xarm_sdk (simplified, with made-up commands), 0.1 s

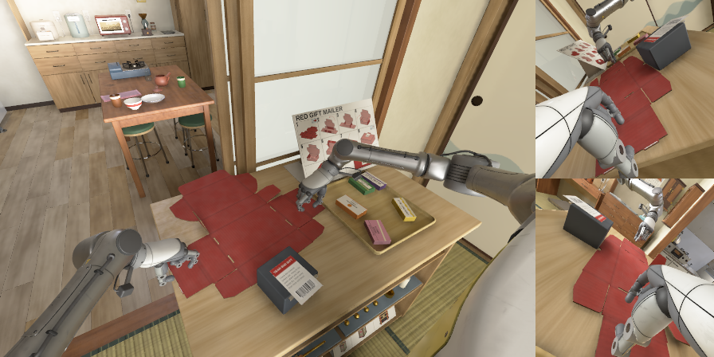R 604 -248 31, 1 14 -99, 7 99 14, 24, tips 15 23 122, 17 79 124, 6 47 80, -11 43 72. L 594 212 31, 2 -14 -99, -13 98 -14, 24, tips 15 -22 122, 17 -78 123, 6 -47 81, -11 -43 72. Base. Camera 130 242 667, 66 -44 -60, -54 -84 1
right.set_servo_cartesian([604.2, -248.1, 30.8, 172.2, 0.2, 175.9])
right.set_gripper_position(198)
right.move_thumb(15.1, 22.7, 122.0)
right.move_index(17.0, 78.9, 123.5)
right.move_middle(6.3, 47.2, 80.3)
right.move_ring(-10.8, 43.4, 71.7)
left.set_servo_cartesian([594.3, 212.0, 31.3, -172.1, 0.0, -172.7])
left.set_gripper_position(200)
left.move_thumb(15.1, -22.3, 122.0)
left.move_index(16.9, -78.4, 123.1)
left.move_middle(6.3, -47.3, 80.6)
left.move_ring(-10.8, -43.4, 71.7)
base.move(0.0, 0.0, 0.0)

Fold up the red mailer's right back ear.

right.set_servo_cartesian([572.6, -241.1, 29.8, 171.9, 0.0, 176.0])
right.set_gripper_position(197)
right.move_thumb(14.9, 23.5, 122.1)
right.move_index(16.7, 78.8, 123.7)
right.move_middle(6.3, 47.3, 79.7)
right.move_ring(-10.0, 43.3, 71.3)
left.set_servo_cartesian([556.6, 175.2, 30.4, -172.1, -0.1, -170.7])
left.set_gripper_position(198)
left.move_thumb(15.4, -22.1, 122.0)
left.move_index(16.3, -78.5, 123.2)
left.move_middle(6.3, -47.3, 80.7)
left.move_ring(-10.0, -43.4, 71.3)
